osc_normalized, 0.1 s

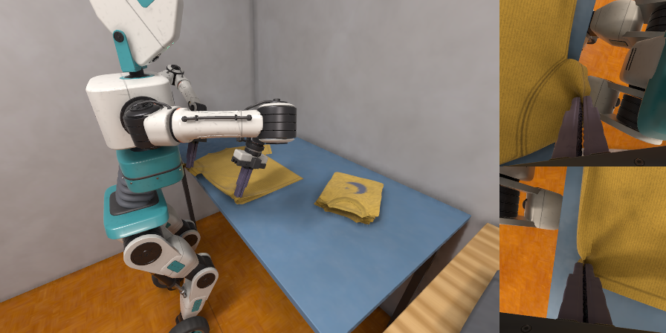R 300 -187 40, -42 -3 -91, 90 8 -42, 2. L 201 130 42, -37 -20 -91, -79 -45 42, 4. Base. Camera 16 -824 555, 41 77 -50, 87 -48 -4

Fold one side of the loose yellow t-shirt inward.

[0.006, -0.002, 0.006, 0.000, 0.000, 0.000, 1.00, 0.016, -0.004, 0.020, -0.001, -0.001, -0.023, 0.96, 0.000, 0.000, 0.000]
